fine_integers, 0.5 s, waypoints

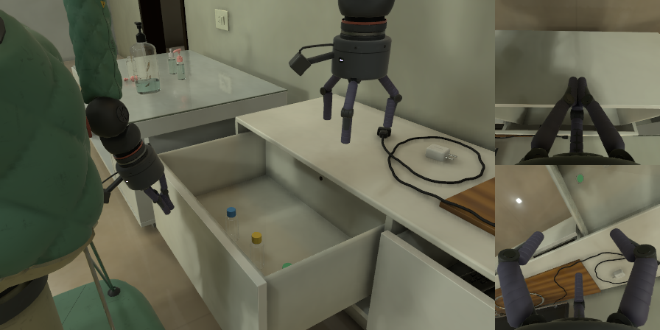R 559 -192 380, 0 0 -100, 0 100 0, 102. L 344 120 153, 35 -4 -94, -36 92 -17, 2. Camera 74 -585 631, 51 73 -46, 81 -58 -3
55888,-19213,38005,-6,-31404,12,10193,34408,12024,15345,-5551,27405,-1546,191

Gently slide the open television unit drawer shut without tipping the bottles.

55867,-19218,38018,-4,-31405,5,10197,36501,11366,13642,-5875,27065,-1651,31
